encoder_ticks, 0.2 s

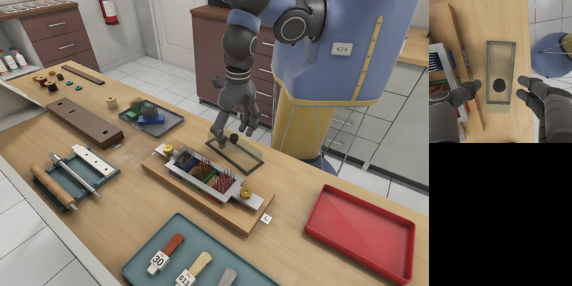R joints -13 124 14 135 -65 21 15, 498 -448 73, 0 1 -100, -68 73 1, 72, tips 0 -50 176, 15 44 178, -15 45 178. Torso joints 496. Base. Camera 1036 -486 512, -75 -3 -66, -3 100 -1
1904,3453,2203,3585,1314,2291,2219,72,0,-50,176,15,44,178,-15,45,178,496,0,0,2048

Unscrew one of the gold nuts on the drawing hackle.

1957,3464,2201,3562,1284,2350,2220,76,0,-50,176,15,48,178,-15,49,178,496,0,0,2048
